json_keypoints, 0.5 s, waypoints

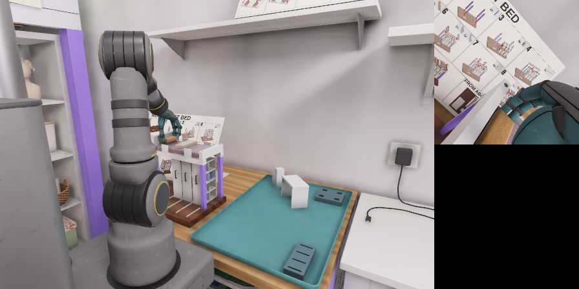R 416 255 225, 1 0 -100, 100 1 1, 49, tips 13 9 104, 19 71 106, 5 71 106. Base. Camera -244 -393 438, 80 54 -26, 56 -83 -2
{"arm": {"points": [414.9, 254.6, 345.3, 381.7, 254.9, 224.9, 451.2, 255.3, 225.7], "thumb": [13.0, 9.0, 104.5], "index": [19.4, 71.3, 105.5], "middle": [5.3, 70.8, 105.7]}, "base": [0.0, 0.0, 0.000]}

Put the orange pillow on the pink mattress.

{"arm": {"points": [415.5, 252.9, 341.6, 389.6, 253.3, 221.2, 444.4, 253.1, 221.9], "thumb": [13.0, 11.4, 104.4], "index": [19.3, 70.1, 105.5], "middle": [5.3, 68.7, 105.5]}}
